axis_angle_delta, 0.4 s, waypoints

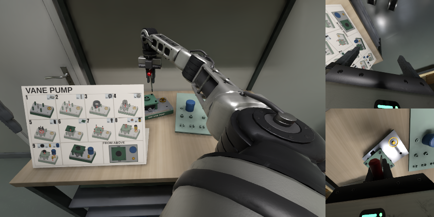R 519 -508 187, 3 1 -100, -86 -52 -3, 17. L 402 39 288, 0 0 -100, 0 100 0, 110. Base. Head -52 36. Camera 94 -69 437, 50 -64 -59, -79 -62 0

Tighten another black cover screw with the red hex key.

right position: -2.1 1.1 0.0; rotation: -0.03 0.02 1.00 49.4; gripper: 0.0
left position: 0.0 0.0 0.0
base: 0.0 0.0 0.0
head: 0.1 0.0
